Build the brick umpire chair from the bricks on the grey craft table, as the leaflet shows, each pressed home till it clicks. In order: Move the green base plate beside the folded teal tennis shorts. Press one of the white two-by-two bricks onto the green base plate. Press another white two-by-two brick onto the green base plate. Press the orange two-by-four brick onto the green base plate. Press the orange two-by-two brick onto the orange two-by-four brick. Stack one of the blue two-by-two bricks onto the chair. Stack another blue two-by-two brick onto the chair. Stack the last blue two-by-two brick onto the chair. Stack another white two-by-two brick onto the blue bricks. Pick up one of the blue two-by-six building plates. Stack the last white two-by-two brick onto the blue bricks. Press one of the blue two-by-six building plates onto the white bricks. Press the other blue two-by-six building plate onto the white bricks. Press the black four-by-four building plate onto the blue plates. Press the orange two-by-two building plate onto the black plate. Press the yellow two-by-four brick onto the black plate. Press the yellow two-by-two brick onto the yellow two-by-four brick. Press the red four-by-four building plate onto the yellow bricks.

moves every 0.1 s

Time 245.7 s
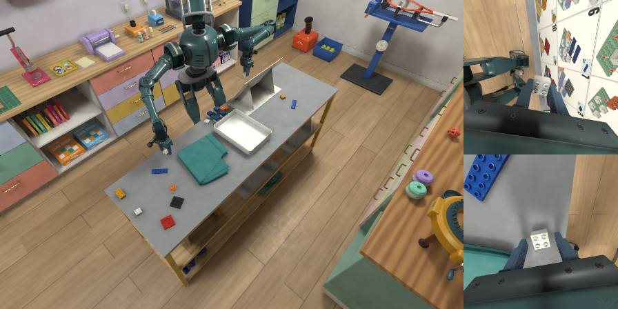C553 R394826501499600500413499550054e370748568 L525789653500600500548500412031e568732715

R500503500
hold
hold
R500499500500500500468
hold
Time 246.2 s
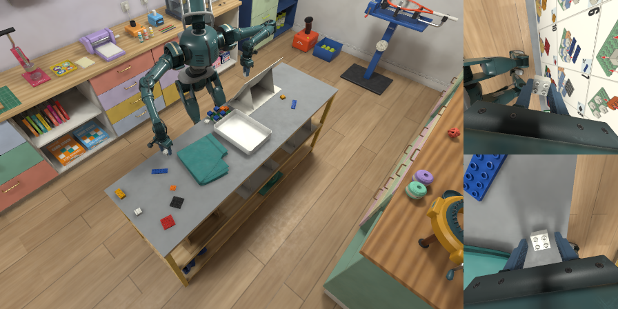C553 R394826501499600500413499550054e370749568 L525789653500600500548500412031e568732715

hold
hold
hold
hold
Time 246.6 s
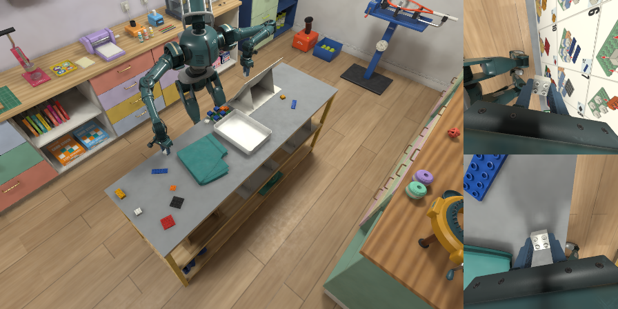C553 R394826501499600500413499550031e370749568 L525789653500600500548500412031e568732715

hold
R500500500500500500492
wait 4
R500492500
R502483502
R511473512500498500500
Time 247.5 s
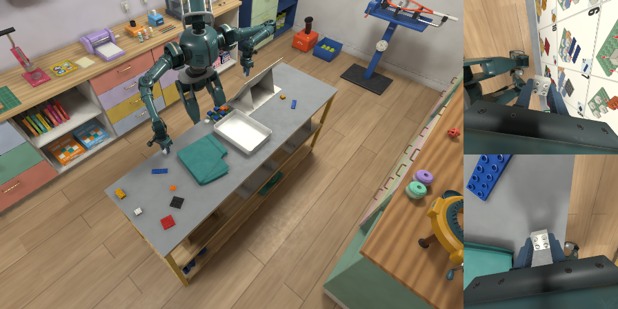C553 R394823501499600500413499550030e368747568 L525789653500600500548500412031e568732715

R522467523500496500500
R530468532501496500500e484483509
R536473538501496500500e488487507
R539478541501496500500e493489505
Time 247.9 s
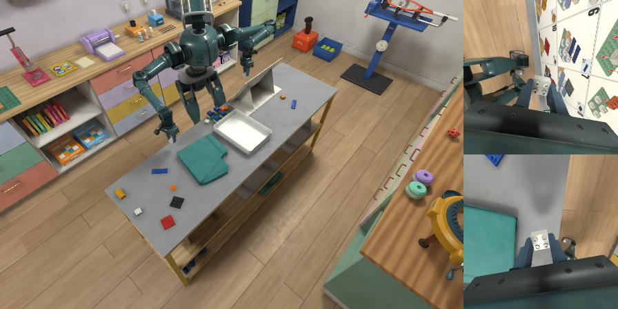C553 R404811512499600500411499545030e361740572 L525788653500600500548500412031e568732715

R539481542501495500500
R539481543501495500500
R540481543501496500500
R540481542501496500500
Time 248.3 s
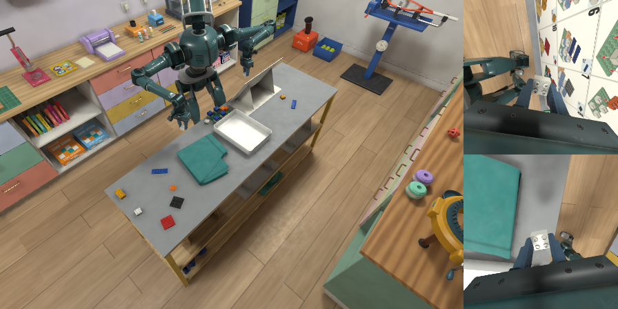C553 R421802530499600499408499539030e361737572 L525789653500600500548500412031e568732715

R539481541501495500500
R539481542501495499500
R539482543501495500500e522485492
R539482541501495500500e528483491
